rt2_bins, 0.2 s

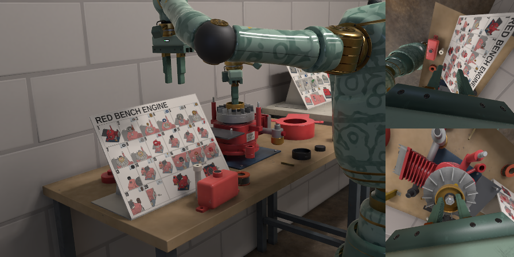R 575 -11 969, 0 0 -100, -68 73 0, 29. L 468 399 1111, 1 -1 -100, 100 10 0, 34. Base. Camera -383 1244 1263, 66 -71 -24, -74 -67 -5

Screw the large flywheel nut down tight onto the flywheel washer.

0 127 128 128 128 128 118 255 128 128 128 128 128 128 175 128 128 128
